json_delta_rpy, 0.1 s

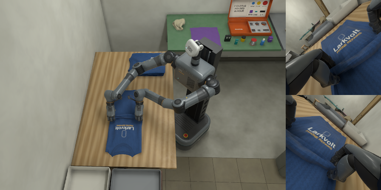R 707 -259 20, 2 1 -100, 69 73 2, 19, tips 17 23 124, 24 58 125, 6 60 125, -14 58 121. L 554 -121 20, 1 1 -100, -69 -72 -2, 22, tips 17 -22 124, 25 -60 125, 6 -62 125, -14 -59 121. Base. Camera 1140 707 1758, -36 -46 -81, -74 67 -5

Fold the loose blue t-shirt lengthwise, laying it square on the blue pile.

{"right": {"grip": 0.07, "thumb": {"thumb_x": -0.1, "thumb_y": 1.4, "thumb_z": 0.1}, "index": {"index_x": -0.1, "index_y": -1.9, "index_z": -0.3}, "middle": {"middle_x": 0.0, "middle_y": -1.5, "middle_z": -0.4}, "ring": {"ring_x": 0.1, "ring_y": -2.0, "ring_z": 0.0}}, "left": {"grip": 0.11, "thumb": {"thumb_x": -0.1, "thumb_y": -1.6, "thumb_z": 0.1}, "index": {"index_x": -0.3, "index_y": 2.2, "index_z": 0.6}, "middle": {"middle_x": 0.0, "middle_y": 1.5, "middle_z": 0.0}, "ring": {"ring_x": 0.1, "ring_y": 1.7, "ring_z": 0.0}}}
